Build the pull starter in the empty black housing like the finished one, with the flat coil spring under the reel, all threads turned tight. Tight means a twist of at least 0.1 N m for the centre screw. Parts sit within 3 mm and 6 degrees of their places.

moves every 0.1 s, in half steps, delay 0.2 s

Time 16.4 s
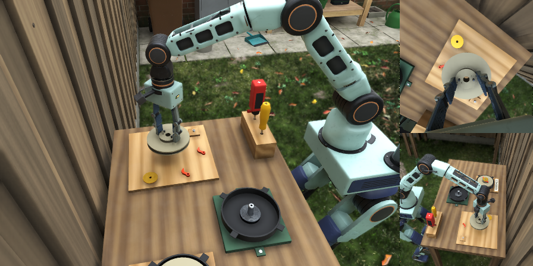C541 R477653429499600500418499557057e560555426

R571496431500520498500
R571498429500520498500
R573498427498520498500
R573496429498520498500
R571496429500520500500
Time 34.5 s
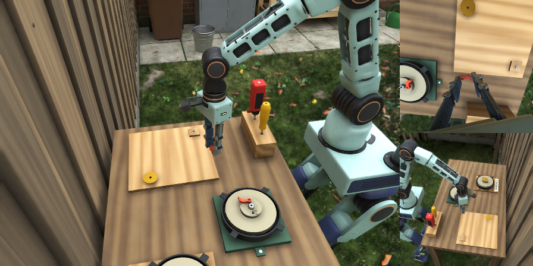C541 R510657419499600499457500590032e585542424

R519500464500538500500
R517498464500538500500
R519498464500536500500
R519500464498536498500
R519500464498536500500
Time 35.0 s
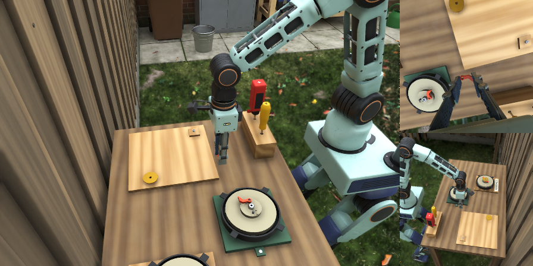C541 R515657409499600500491500600032e589541422

R517498464500536500500
R519498462500536500500
R519500464498536498500
R519500464498538498500
R519498464500538500500
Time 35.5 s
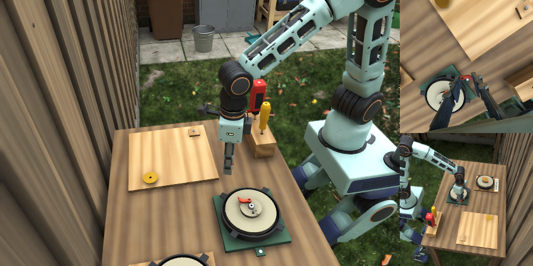C541 R520657399500600500525500597032e592540420

R519498464500536500500
R519500462500536500500
R519500464500536500500
R519500464500536500500
R519498464498538500500
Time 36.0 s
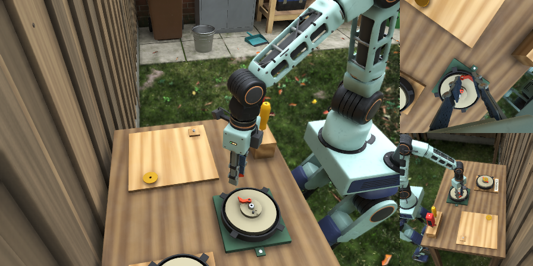C541 R525657388499600500557500582032e594540417

R519498464498536498500
R519498464500536498500
R517500462500538500500
R517500464500536500500
R519502464500536500500
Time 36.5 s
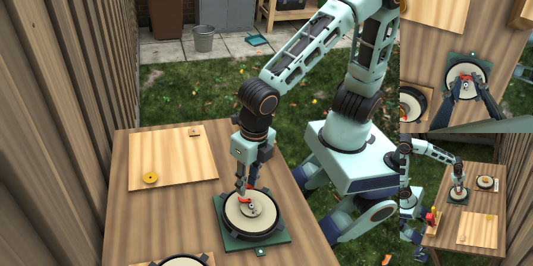C541 R530656378500600500583500557032e596540415

R519504464498536500500
R519508466498534500500
R517514470500532500500
R512520476500524500500
R506520486500514500500
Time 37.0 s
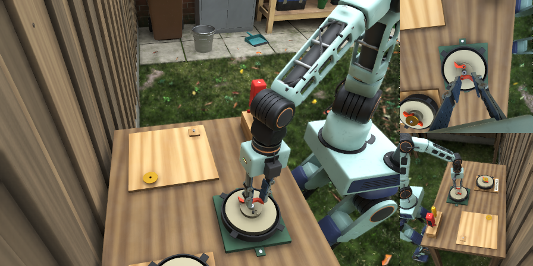C541 R535658368499600500596501526032e596541411

R502512496
R502504500
hold
R500500500
hold
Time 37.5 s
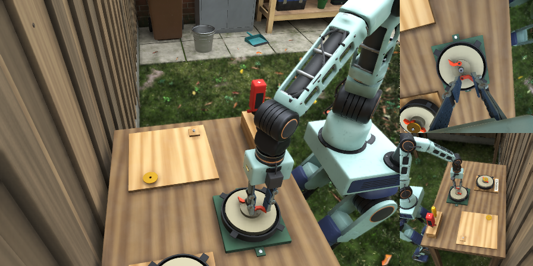C541 R536661366499600500598501520032e595541409

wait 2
R500508500500498500500
R498514498
R498516498500498500500
R498512500
R500510502
R500510500
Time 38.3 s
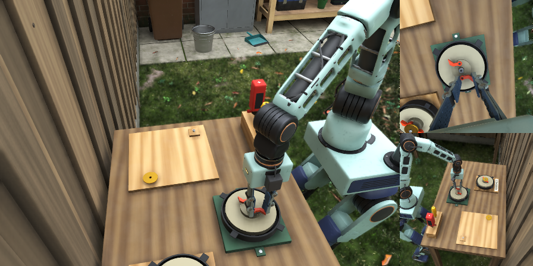C541 R536664366500600500598500522032e594542408

hold
R500502500
hold
hold
R500502500500500500513
hold
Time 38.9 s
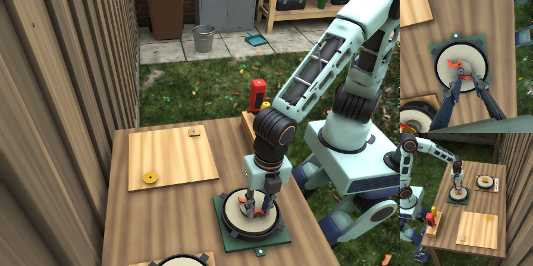C541 R536665366499600500598501522032e594542407

hold
hold
hold
hold
R500480500
R494462504500498500500
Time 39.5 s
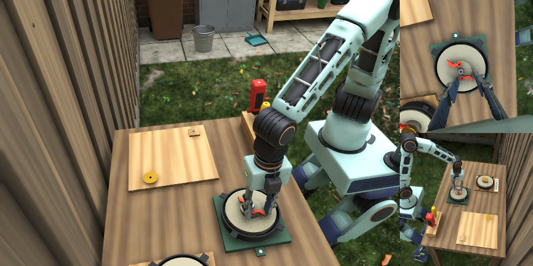C541 R536665366499600500598501522045e594542407

R464468519500494500503
R429486537500488500505
R409496546500486498500
R409500548500484498503e454518485
R409500550500484500500
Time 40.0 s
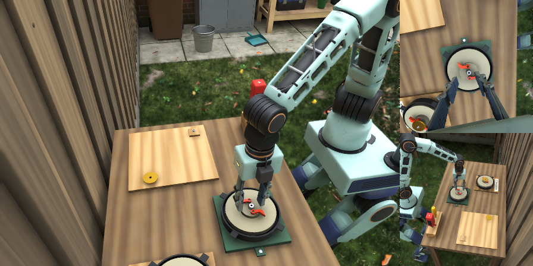C541 R526659372500600500596501528050e589543409

R407500550500484502500
R405500550500484502503
R407502550500484502505
R409502548500484502500
R407500550500484502503
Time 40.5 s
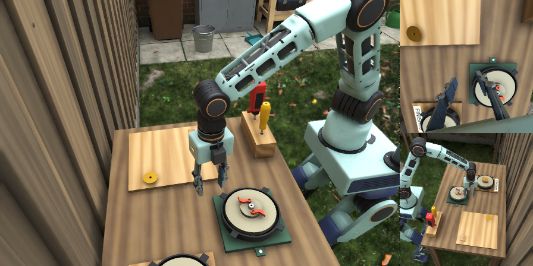C541 R500659386500600500591500542058e574550407

R407500550500486502500
R407502548500486502503
R409502548500484500500
R409506548500484500500
R421526542500486502500
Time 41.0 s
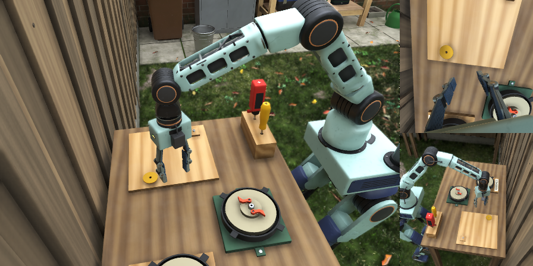C541 R472659401501600500582499557064e555563411

R437544533500490502500
R462546519500494502500
R486538506
R498518500
hold
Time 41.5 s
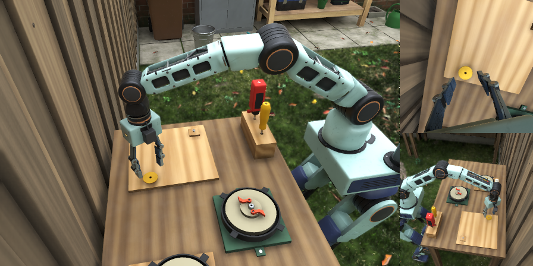C541 R458668409501600500577499563064e542577414

R500500500
hold
hold
R500514500
R500528500
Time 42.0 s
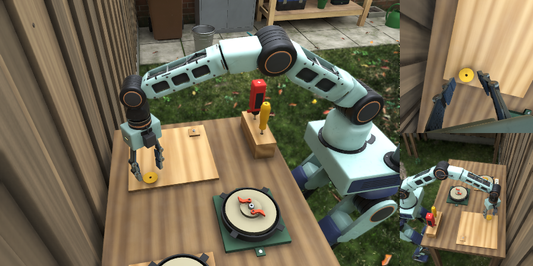C541 R458669409500600500577500563064e543577414

R500534500
R500526500
R500514502500500502500
hold
R500500500
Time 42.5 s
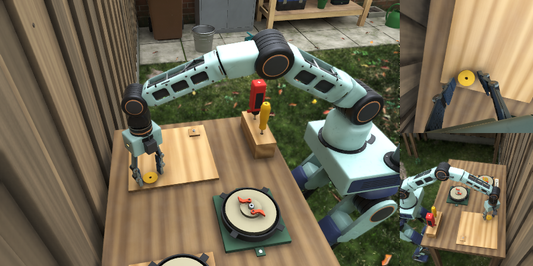C541 R458676409500600500577500563064e541578414

R500500500500500500471
R500500500
hold
hold
hold
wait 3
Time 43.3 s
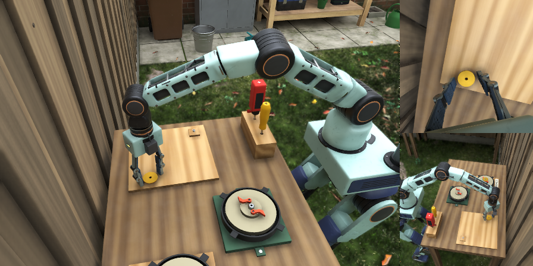C541 R458676409500600500577500563047e541578414

hold
hold
R500480500
R502458498
R508430496
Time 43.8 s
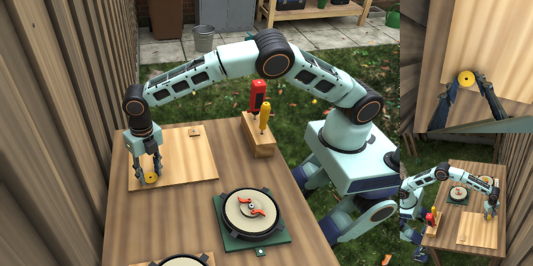C541 R458676409500600500577500563047e542578414

R520416490
R550428475
R575456463
R591478454
R593492454
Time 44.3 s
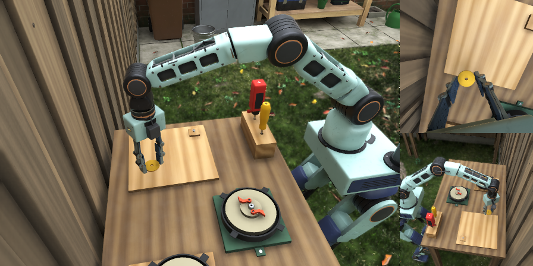C541 R466658405499600500578501563047e553564412

R595498454500498498500
R597498454
R593498456
R595498454
R595496452
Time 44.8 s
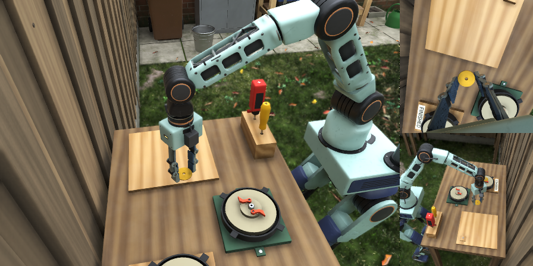C541 R492656392499600500577501564047e573550410

R593496454500498498500
R593498454
R591498454
R589504458
R579512462
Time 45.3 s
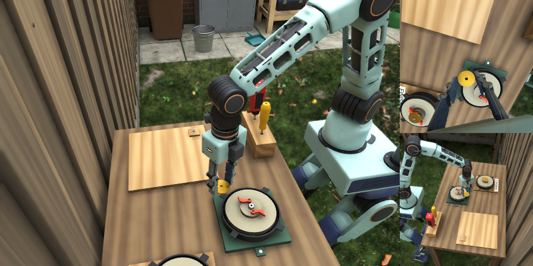C541 R518656379499600500576501564047e589542412

R553520473
R526522487
R510516496
hold
hold
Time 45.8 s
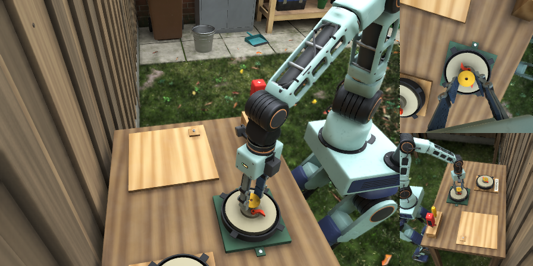C541 R533660372500600500576500564047e594541412

R498500500
hold
hold
hold
R500508500
R500514502
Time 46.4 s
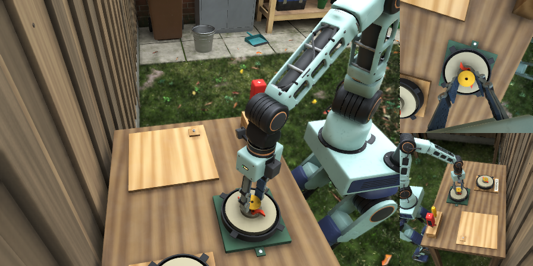C541 R533660371500600500576500564047e594541412

R500514502
R500508500
R498504500
R498502500
hold
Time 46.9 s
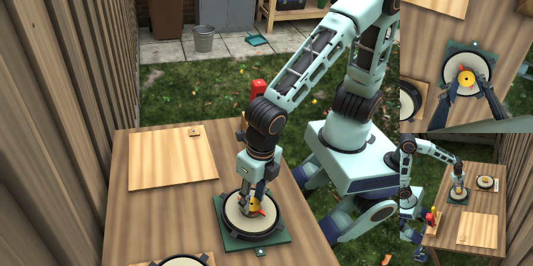C541 R533663372500600500576500564047e592542411

R500500498
R502500498
R504500500
R502500502
R500500504
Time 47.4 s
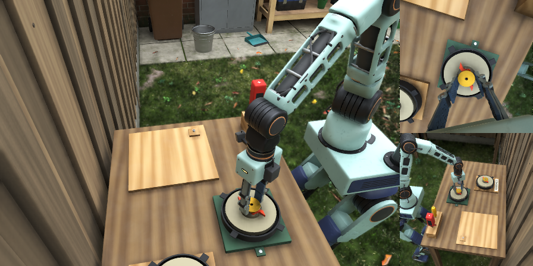C541 R533663372500600500576500564047e592542411

R498500502
R496502500
R498502498
R500504498
hold
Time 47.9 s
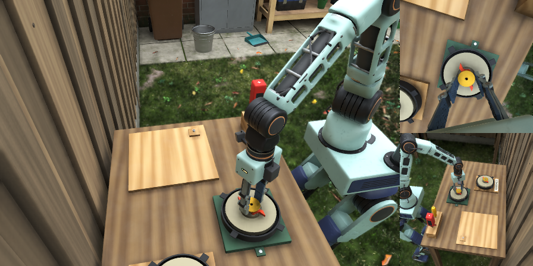C541 R532664372500600500576500564047e592542411

hold
R500502500500500500513
hold
hold
hold
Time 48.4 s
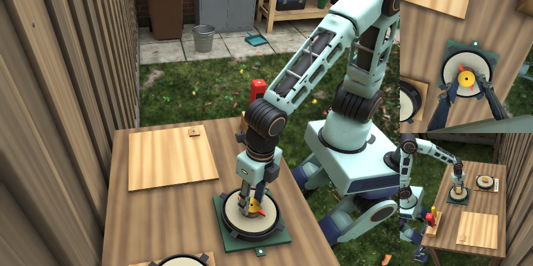C541 R532664372500600500576500564055e592542410

hold
hold
R500480502
R496466510500498500497
R483472542500492500500
R465492575500486500496
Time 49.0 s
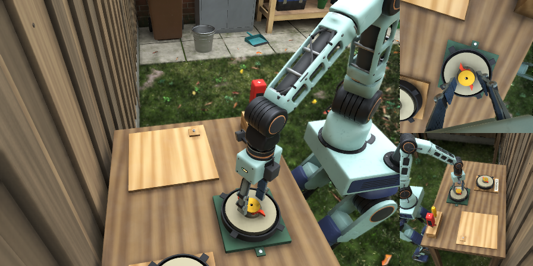C541 R532660373500600500576501565057e594541412

R458500595500482500500
R458500597500482500496
R458500597500482500500
R458500595502482500496
R458500595502482500500
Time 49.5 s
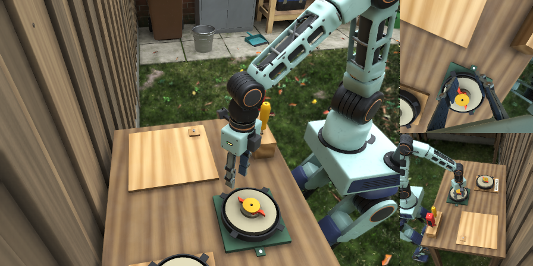C541 R522659397500600499565501576049e592540419

R460500595502482500497
R458500595500482500500
R458500595500482502496
R458500593502482502500
R458500595502482500497
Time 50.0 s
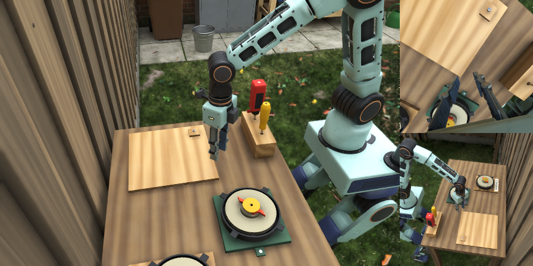C541 R511659423500600499551501586038e585542424

R458500597502482500500
R460502595500482502496
R460502593500482502500
R458504593502482500500
R464520581502484500500
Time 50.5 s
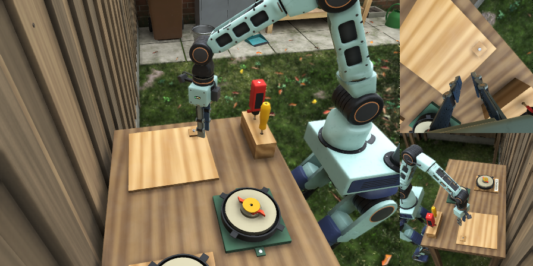C541 R499659450500600499535501594031e574546431

R469534569502488502500
R481538542500492502500
R492534518500496502497
R498520504
hold
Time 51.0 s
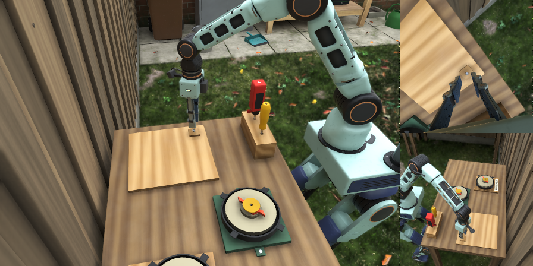C541 R493667465500600499525501597031e563553437

hold
hold
hold
R500514498502500500500
R502528498
R502534500
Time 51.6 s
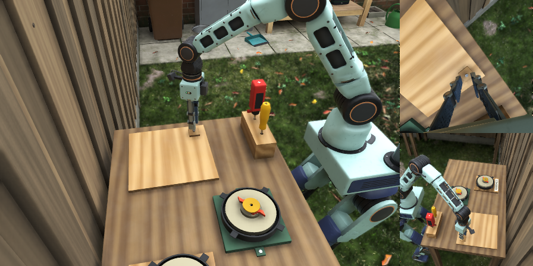C541 R493669465500600500525500597028e563553437

R500528502
R500516500
hold
hold
R500500500500500500472
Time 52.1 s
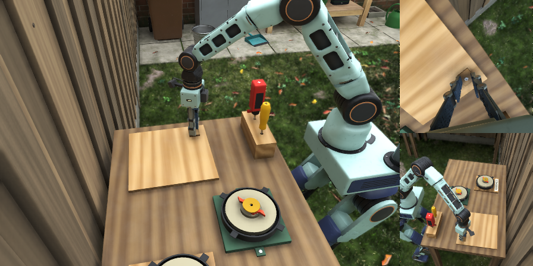C541 R493675465500600500525500597028e560555437

hold
hold
hold
hold
hold
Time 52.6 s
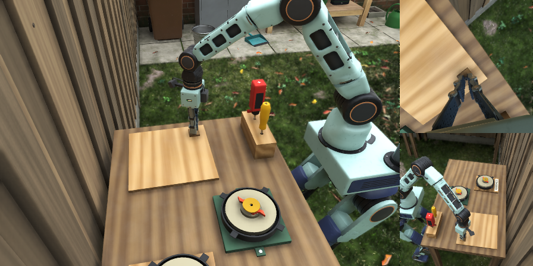C541 R493675465500600500525500597010e560555437

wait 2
R500482500
R500460498
R502432494500498500500
R508418484
R519428458500496498500
